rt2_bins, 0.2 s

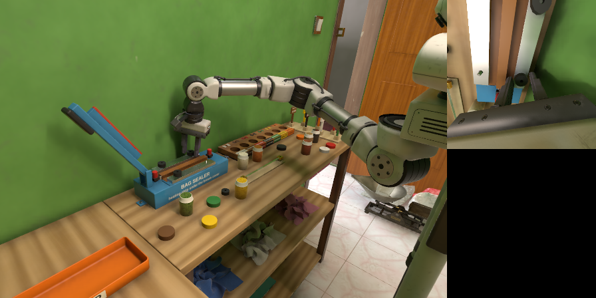R 807 184 85, 13 -2 -99, 89 44 11, 34. Base. Camera 149 743 495, 61 -67 -42, -73 -68 4

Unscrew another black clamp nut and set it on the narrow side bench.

0 127 128 128 138 129 46 207 128 128 128
